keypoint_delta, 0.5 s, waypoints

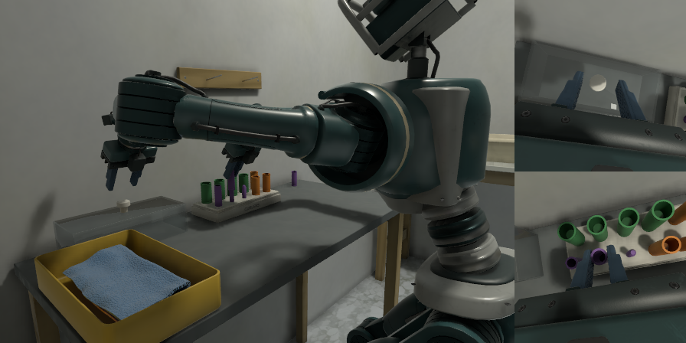R -85 215 1042, -41 82 40, 68 -2 74, 21. L -336 187 831, -42 82 39, 68 0 73, 50. Base. Camera 345, 0 20 98, 100 2 0

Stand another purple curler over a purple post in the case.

R500513500503499504497500497 L500500500 B500500500
